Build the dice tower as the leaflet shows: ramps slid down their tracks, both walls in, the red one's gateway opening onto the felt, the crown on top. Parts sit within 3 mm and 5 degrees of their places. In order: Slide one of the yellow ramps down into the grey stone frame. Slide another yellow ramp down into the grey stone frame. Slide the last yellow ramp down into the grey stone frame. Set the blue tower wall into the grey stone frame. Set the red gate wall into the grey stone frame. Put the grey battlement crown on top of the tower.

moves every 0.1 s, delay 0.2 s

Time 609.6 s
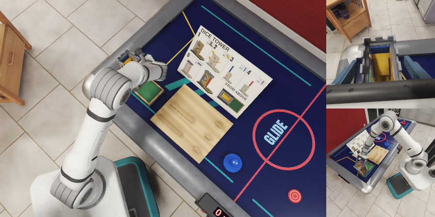C572 R461782401443564551566499575100e463672321

R503485497
R504479496500500500509
R507471493
R509465491
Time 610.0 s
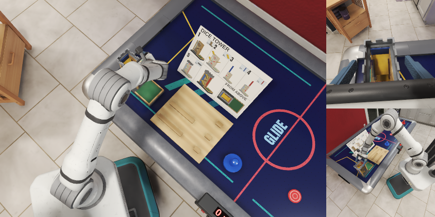C572 R462777400443564551566499575108e463670319

R512460489
R513459488
R513462489
R511468490
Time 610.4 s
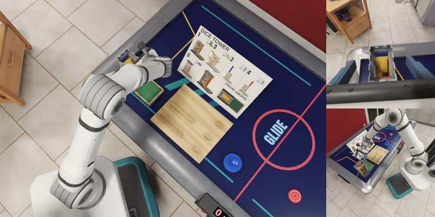C572 R467761396443564551566499575109e461662311

R508477493
R505485496
R502493498
hold
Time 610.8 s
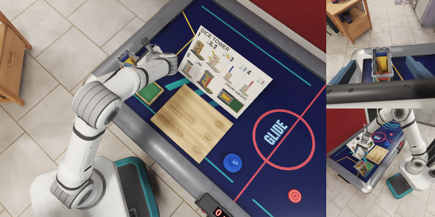C572 R471749392443564551566499575109e459656304

R500499500
hold
hold
hold
hold
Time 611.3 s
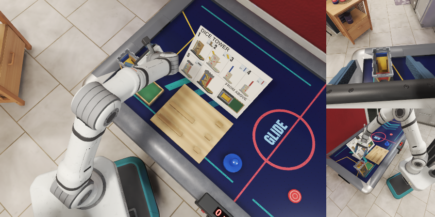C572 R471748391443564551566499575109e458655303

hold
hold
hold
hold
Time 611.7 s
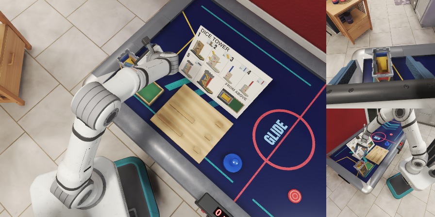C572 R471748391443564551566499575109e458655303

hold
hold
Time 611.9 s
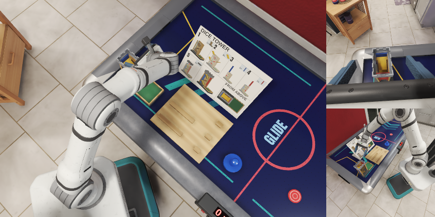C572 R471748391443564551566499575109e458655303

hold
hold
hold
hold
R500500500
done
